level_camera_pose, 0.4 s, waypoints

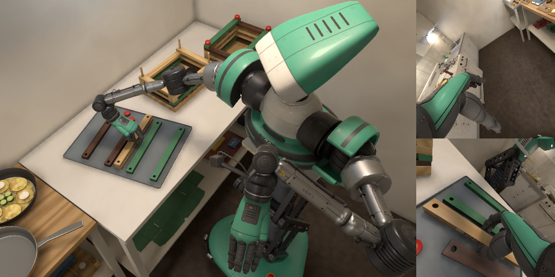R -360 1206 1000, 0 100 0, 93 0 -36, 40, tips 15 20 124, 24 75 126, 6 74 125, -10 40 66, -22 39 60. L 55 793 341, 1 100 -1, 33 0 94, 96, tips 15 12 123, 21 -106 124, 4 -106 125, -13 -107 122, -28 -104 102. Base. Camera 1244, -2 77 63, 100 3 0
R410801500500600500593500464040t500500500i500500500m500500500r500500500l500500500 L514698335501600499533500594096t500500500i500500500m500500500r500500500l500500500 B500500500

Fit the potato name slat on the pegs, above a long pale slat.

R410802500500600500593500464028t500506500i500491500m500493500
